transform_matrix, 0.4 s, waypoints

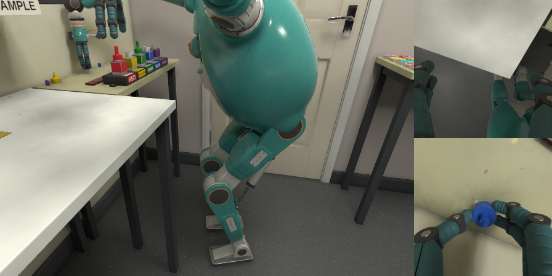R 625 -285 837, -1 -1 -100, -21 98 -1, 25, tips 0 -21 145, 12 20 146, -12 21 146. L 358 240 1015, 0 0 -100, 0 -100 0, 126, tips 0 75 145, 12 -74 147, -12 -74 147. Base. Camera 210 879 1056, -9 -88 -46, -100 10 1
right matrix: -0.977 -0.213 -0.007 0.625 -0.213 0.977 -0.008 -0.285 0.008 -0.006 -1.000 0.837; gripper: 0.025; thumb: 0.000 -0.021 0.145; index: 0.012 0.020 0.146; middle: -0.012 0.021 0.146
left matrix: 1.000 0.002 0.000 0.358 0.002 -1.000 0.000 0.240 0.000 0.000 -1.000 1.015; gripper: 0.126; thumb: 0.000 0.075 0.145; index: 0.012 -0.074 0.147; middle: -0.012 -0.074 0.147
base: 0.000 0.000 0.000

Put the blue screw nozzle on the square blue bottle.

right matrix: -0.730 -0.684 -0.006 0.597 -0.684 0.730 -0.010 -0.292 0.011 -0.003 -1.000 0.849; gripper: 0.010; thumb: 0.000 -0.007 0.140; index: 0.012 0.009 0.143; middle: -0.012 0.011 0.143
